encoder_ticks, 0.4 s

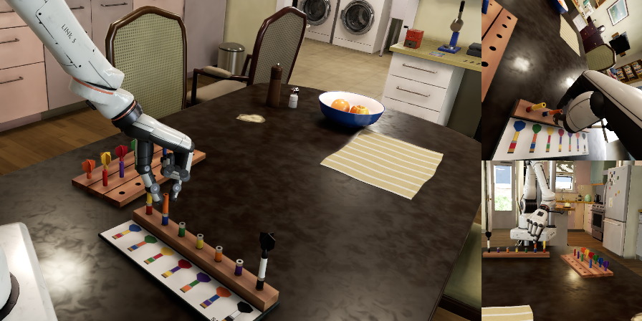R joints -39 3 136 -76 42 75, 472 180 111, 0 -26 -97, 100 0 0, 3, tips 21 47 176, 23 79 179, 9 64 90, -14 60 80, -31 59 73. Torso joints 460. Camera 102 -638 659, 50 74 -45, 85 -51 11
1606,2082,3592,1188,2531,2904,3,21,47,176,23,79,179,9,64,90,-14,60,80,-31,59,73,460

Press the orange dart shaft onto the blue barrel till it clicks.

1605,2052,3587,1158,2544,2902,26,22,31,176,21,99,178,9,63,96,-14,58,89,-31,57,78,460
